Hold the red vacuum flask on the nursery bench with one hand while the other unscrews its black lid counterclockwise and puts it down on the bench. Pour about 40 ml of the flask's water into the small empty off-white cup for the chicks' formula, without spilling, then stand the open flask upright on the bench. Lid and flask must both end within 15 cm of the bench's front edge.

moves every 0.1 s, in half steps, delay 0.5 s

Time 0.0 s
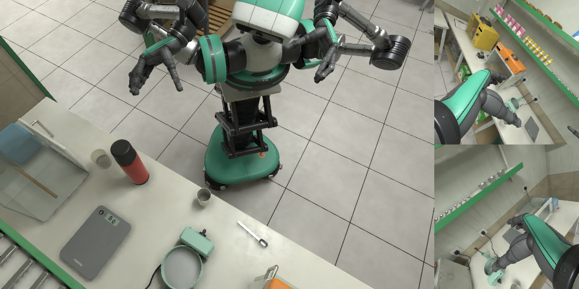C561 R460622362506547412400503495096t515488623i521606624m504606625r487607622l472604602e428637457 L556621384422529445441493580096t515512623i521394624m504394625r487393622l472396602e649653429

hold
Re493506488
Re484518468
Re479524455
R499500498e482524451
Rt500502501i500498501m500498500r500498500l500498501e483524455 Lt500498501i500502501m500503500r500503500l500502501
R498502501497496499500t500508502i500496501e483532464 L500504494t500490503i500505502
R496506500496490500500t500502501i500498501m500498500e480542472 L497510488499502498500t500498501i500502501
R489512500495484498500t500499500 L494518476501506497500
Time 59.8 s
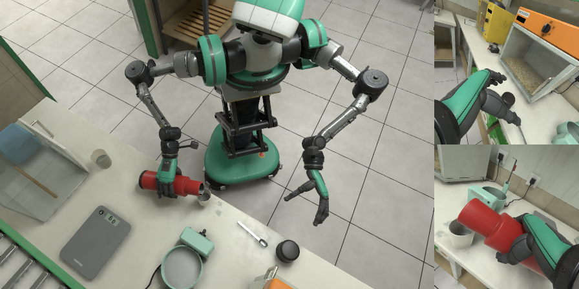C561 R461736334520594471469478408048t515511624i521576625m504570625r487576621l472602603e417698447 L566707307440552439429500571096t515510624i521397625m504397626r487396621l472397603e638677413

hold
hold
hold
hold
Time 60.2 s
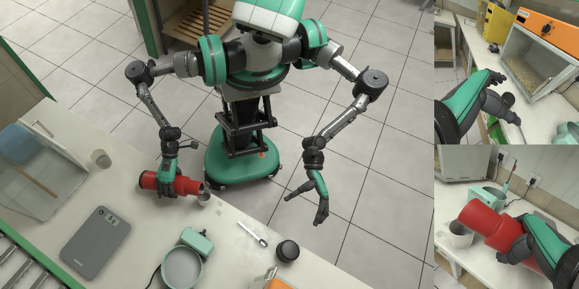C561 R461736334520594471469478408048t515511624i521576625m504570625r487576621l472602603e417698447 L566707307440552439429500571096t515510624i521397625m504397626r487396621l472397603e638677413

hold
hold
R498492501499502498500
R496486502498502494500
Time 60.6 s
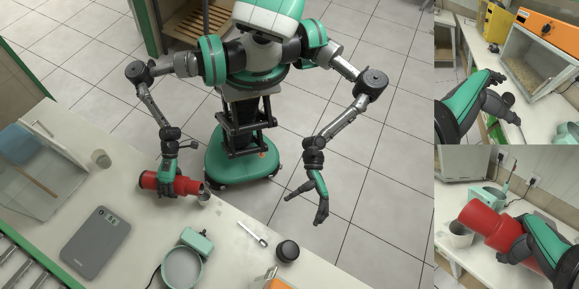C561 R461736334520594471469478408048t515511624i521576625m504570625r487576621l472602603e417698447 L566707307440552439429500571096t515510624i521397625m504397626r487396621l472397603e638677413

R494478502495504487500
R493470503490506482500
R488464503488506477500
R484460504487508473500
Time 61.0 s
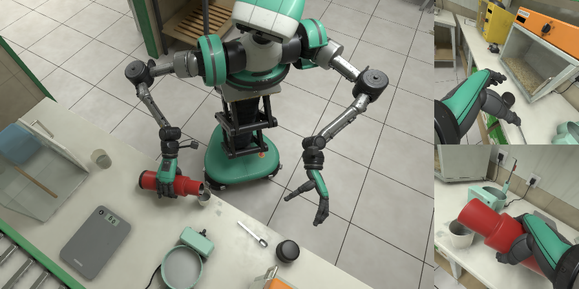C561 R461736334520593470468478408048t515511624i521576625m504570625r487576621l472602603e417698447 L566707307440552439429500571096t515510624i521397625m504397626r487396621l472397603e638677413

R481460506487508473500
R482464508487508473500
R480468508487508473500e515518535
R476468510486508471500e515516535
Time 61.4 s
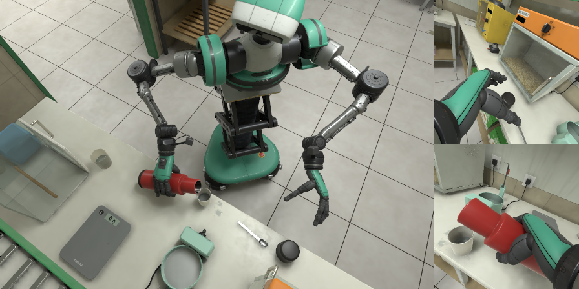C561 R459729334534586462460477411048t515511624i520576625m504570625r487576621l472602603e419702452 L566707307440552439429500571096t515510624i521397625m504397626r487396621l472397603e638677413

R474472511486508471500e517516534
R473476513488508472500
R473478513488508472500
R471484514487508473500
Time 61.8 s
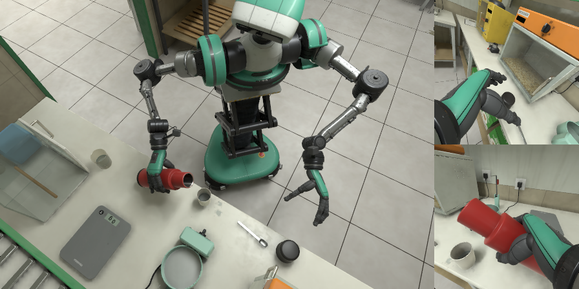C561 R455722335547574452451477416048t515511624i520576625m504570625r487576621l472602603e423708460 L566707307440552439429500571096t515510624i521397625m504397626r487396621l472397603e638677413

R469486515487508473500
R468490518487506473500
R468494518486506471500
R466496518488508470500
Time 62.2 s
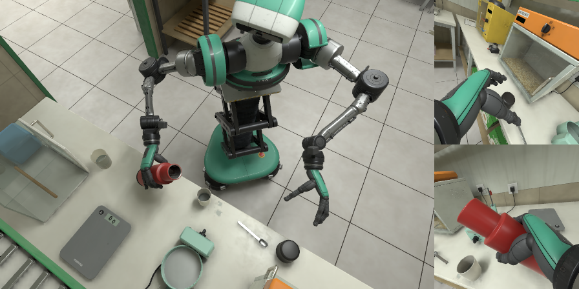C561 R449716337560554441440481422047t515511624i520576625m504570625r487576621l472602603e427712468 L566707307440552439429500571096t515510624i521397625m504397626r487396621l472397603e638677413

R465500521488508472500m500493497r500494499l500501499
R465502521487508473500
R466504518487508475500l500500501
R470506517490506476500
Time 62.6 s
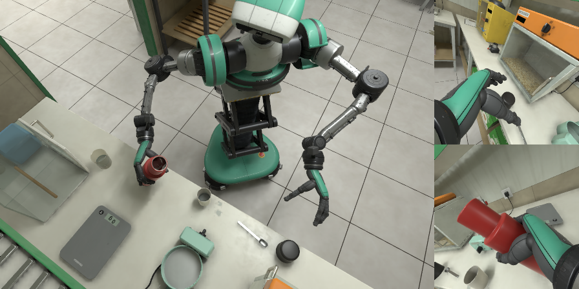C561 R442714340566533432432487428047t515511624i520576625m504570625r487576621l472602603e431714474 L566707307440552439429500571096t515510624i521397625m504397626r487396621l472397603e638677413

R476506516492504480500m501494498l500494503
R482504514494504485500l500500501
R489502509496502491500l500503499
R492502506498502494500m500493497r500494499l501488505
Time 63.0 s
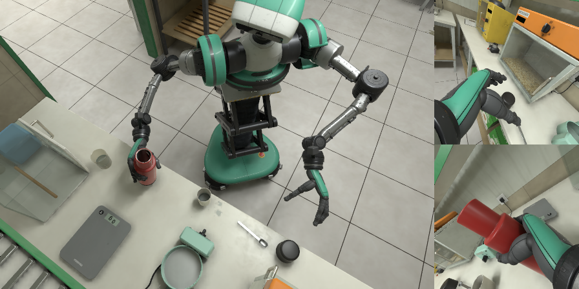C561 R434714344566512426426495433047t514511624i520576625m504570625r487576621l472603603e438721478 L566707307440552439429500571096t515510624i521397625m504397626r487396621l472397603e638677413

Rl501502499
R501498502500500500500l501499500
Ri501479496m500494498r500494499l501500500
Rr500494499l500502499
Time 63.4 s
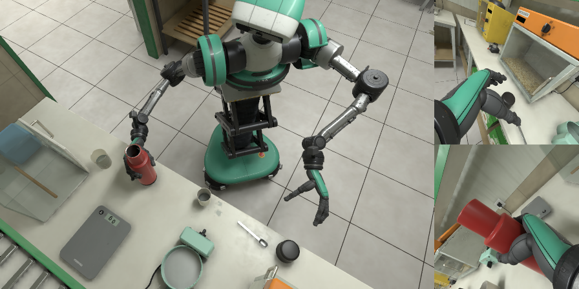C561 R430716346565502424424500435047t515511624i520576625m504570625r487576621l472603603e446729478 L566707307440552439429500571096t515510624i521397625m504397626r487396621l472397603e638677413

Rl500504498
R501502502i500480497l500502499
R501506502
R500508500500500500500
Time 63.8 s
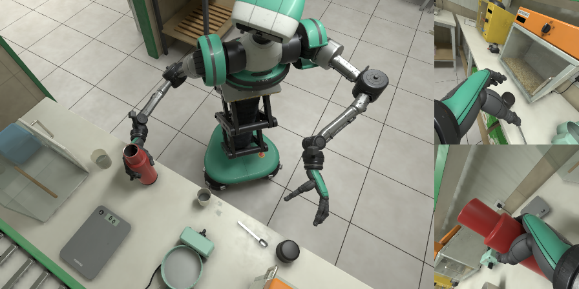C561 R430716347565500424424501435047t515511624i520576625m504570625r487575621l472600604e447730478 L566707307440552439429500571096t515510624i521397625m504397626r487396621l472397603e638677413

R500508500
R501510502
R501498502
R500496500
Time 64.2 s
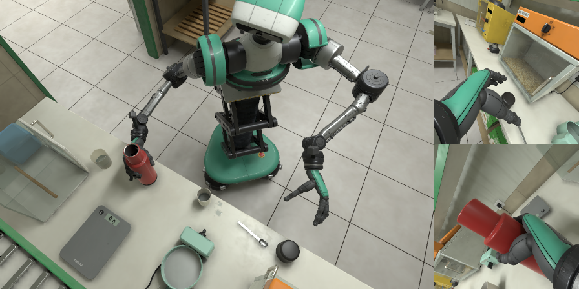C561 R430717347565500424424500435047t515511624i521576625m504570625r487575621l471604603e448730478 L566707307440552439429500571096t515510624i521397625m504397626r487396621l472397603e638677413

hold
hold
hold
hold
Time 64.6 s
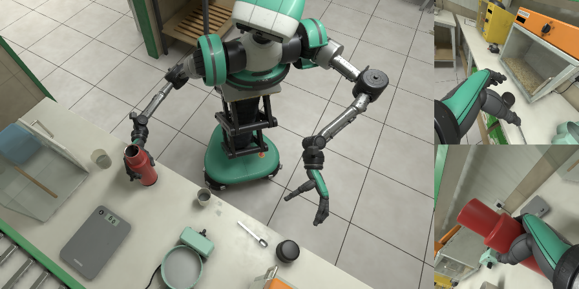C561 R430718347565500424424500435047t516511624i521576625m504570625r487575621l472604603e449731477 L566707308440552439429500571096t515510624i521397625m504397626r487396621l472397603e638677413

Rt501529496i500480497m501495498r501494499
R501500502500500500500t500514499i500490499m500497499r500497500
R501502502t500499500i500500501m499500500r499500500
Ri500501500m500501500r500501500l500501500
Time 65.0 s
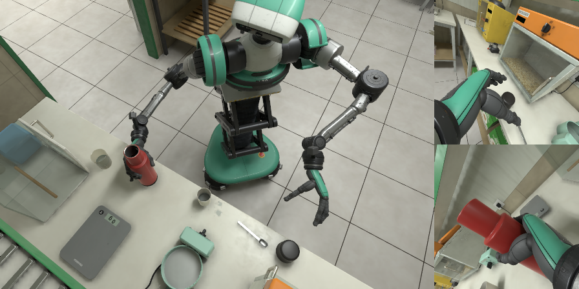C561 R430718347565500424424501435047t515511624i521576625m504570625r487575621l472604603e448731477 L566707307440552439429500571096t515510624i521397625m504397626r487396621l472397603e638677413

Rt500500501i500501500m500502500r500502500
Rt500500501i500501500m500503500r500503500
Rt500499500i500502500m500504500r500504500
Rt500493500i500511500m500514500r500513500
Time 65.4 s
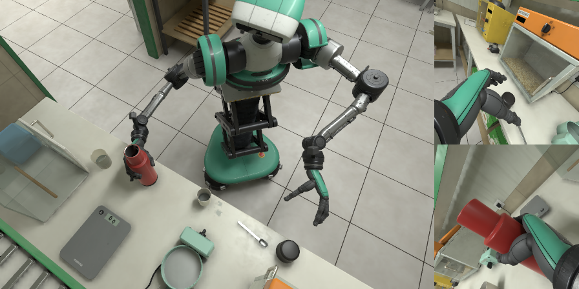C561 R430718347565500424424500435050t515509624i521577625m504570625r487575622l472604603e449732477 L566707307440552439429500571096t515510624i521397625m504397626r487396621l472397603e638677413

Rt500486499i500519499m500520500r501514500l500502499
Rt500481497i500520499m500523500r500519500
Rt500483496i500511500m500519500r500517500
Rt500491497
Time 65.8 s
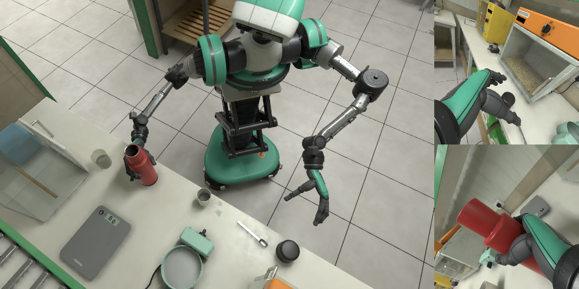C561 R430718347565500424424500435057t515505624i521580625m503574625r487578622l472603603e449732477 L566707307440552439429500571096t515510624i521397625m504397626r487396621l472397603e638677413

R498498501t500500501i500502501
R494496507t500504502i500502500l500499500
R490494513t500505502
R481490523t500505502
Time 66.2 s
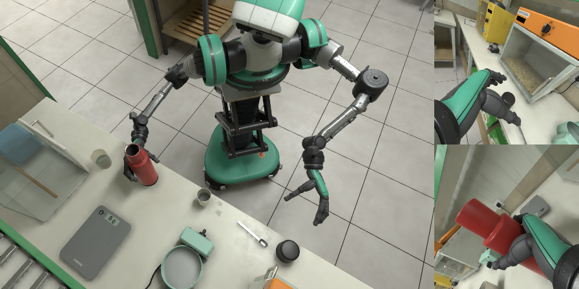C561 R430718347565500424424501435096t515484621i521602625m503601626r487602622l472605602e449732477 L566707307440552439429500571096t515510624i521397625m504397626r487396621l472397603e638677413

R472484531l501499501
R465480541r501500500
R461476547
R461472547l500501500
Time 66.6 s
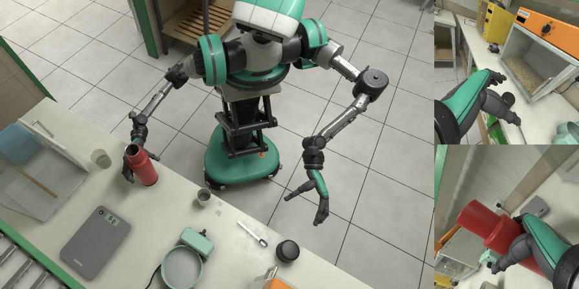C561 R429717348565500424424501435096t515486622i521604625m503604625r487605622l472604602e449732478 L566707307440552439429500571096t515510624i521397625m504397626r487396621l472397603e638677413

R461466547
R464456543
R468448537e485476517
R472446531500500500500
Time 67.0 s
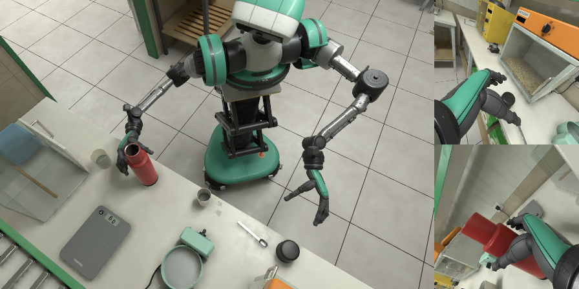C561 R422713357565500424424501435096t515489624i521604625m503604625r488605622l473603603e451731481 L566707307440552439429500571096t515510624i521397625m504397626r487396621l472397603e638677413

R477450527
R484462520
R491476510
R495490504
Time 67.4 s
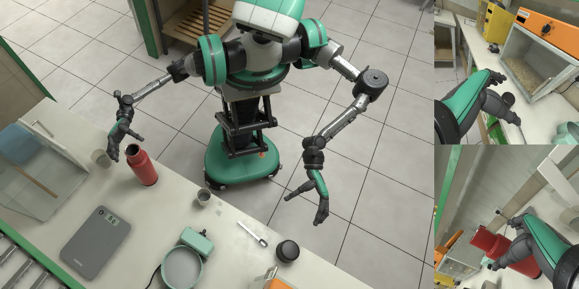C561 R414704366565500424424501435096t515489624i521604625m503604625r488605622l473603603e450727485 L566707307440552439429500571096t515510624i521397625m504397626r487396621l472397603e638677413

Rl499501499
Rl499500500
hold
hold
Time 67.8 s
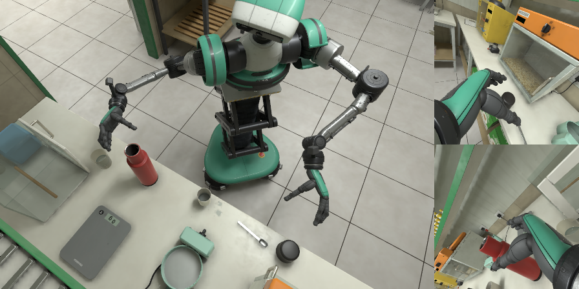C561 R410696370565500424424501435096t515489624i521604625m503604625r488605622l473603603e447724486 L566707307440552439429500571096t515510624i521397625m504397626r487396621l472397603e638677413

Rl500502499
hold
hold
hold
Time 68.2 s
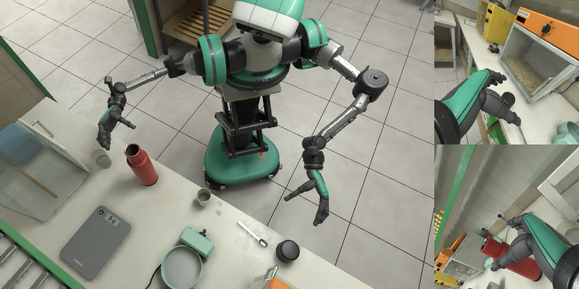C561 R410695371565500424424501435096t515489624i521604625m503604625r488605622l472601604e447724486 L566707307440552439429500571096t515510624i521397625m504397626r487396621l472397603e638677413

hold
hold
hold
hold
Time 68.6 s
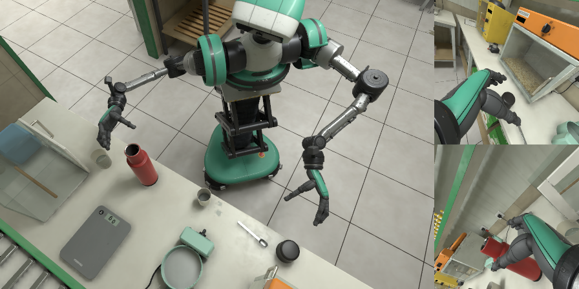C561 R410695371565500424424501435096t515489624i521604625m503604625r488605622l472603603e447724486 L566707307440552439429500571096t515510624i521397625m504397626r487396621l472397603e638677413

hold
hold
hold
hold
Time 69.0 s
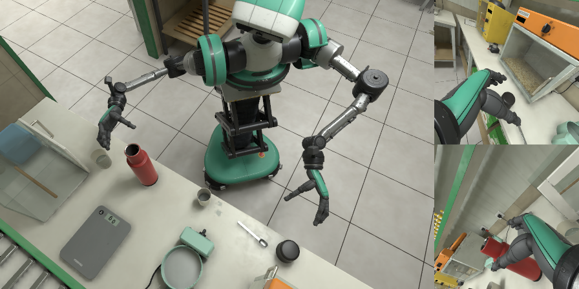C561 R410695371565500424424501435096t515489624i521604625m503604625r488605622l472603603e447724486 L566707307440552439429500571096t515510624i521397625m504397626r487396621l472397603e638677413

hold
hold
hold
hold
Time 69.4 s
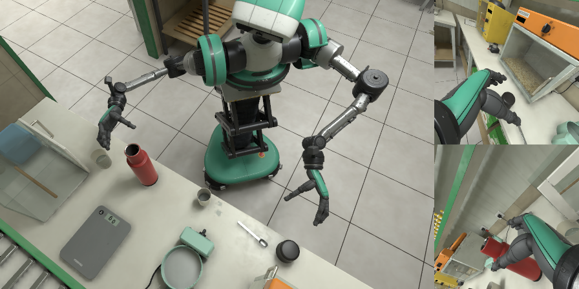C561 R410695371565500424424501435096t515489624i521604625m503604625r488605622l472603603e447724486 L566707307440552439429500571096t515510624i521397625m504397626r487396621l472397603e638677413

hold
hold
hold
hold
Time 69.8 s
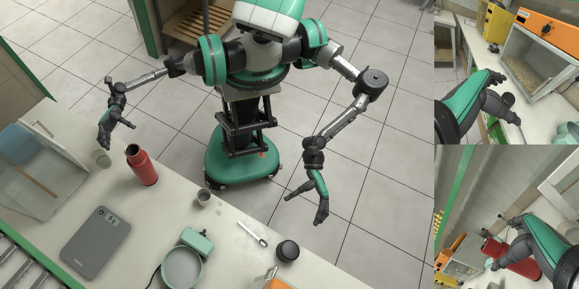C561 R410695371565500424424501435096t515489624i521604625m503604625r488605622l472603603e447724486 L566707307440552439429500571096t515510624i521397625m504397626r487396621l472397603e638677413

done
